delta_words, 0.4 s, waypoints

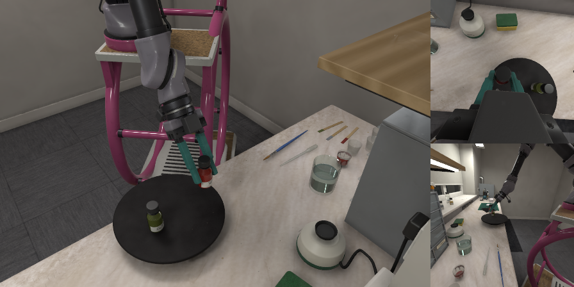R -25 511 528, 35 82 -45, -79 0 -62, 33. Camera 656, 0 63 78, 100 0 0

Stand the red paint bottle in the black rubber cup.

R right 100 up 1 near 36 ccw 10 close 10
